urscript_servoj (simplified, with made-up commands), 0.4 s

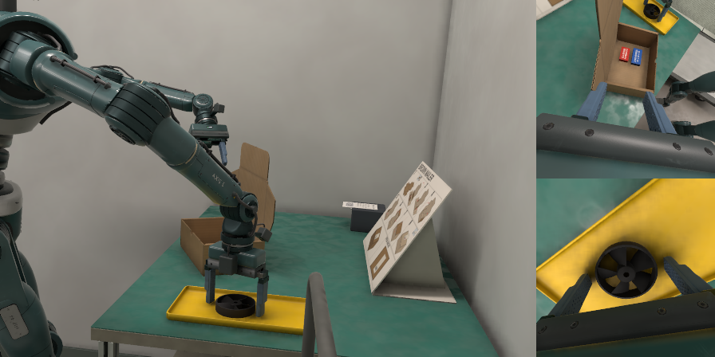R joints 64 62 -103 81 82 -52 -13, 421 -422 779, 1 0 -100, 58 -82 0, 109. L joints 79 29 -91 62 129 -65 -78, 566 76 991, -9 -70 -71, -99 11 1, 55. Torso joints 471. Base. Camera -43 -1393 1251, 47 86 -19, 88 -46 6
right: servoj([1.1191, 1.0876, -1.8048, 1.4097, 1.4319, -0.9072, -0.2207])
right: rq_move(3)
left: servoj([1.3792, 0.5140, -1.5859, 1.0740, 2.2552, -1.1317, -1.3554])
left: rq_move(127)
set_torso([0.471])
set_base([0.000, 0.000, 0.0000])

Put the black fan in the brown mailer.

right: servoj([1.1180, 1.0882, -1.8046, 1.4095, 1.4308, -0.9047, -0.2205])
right: rq_move(88)
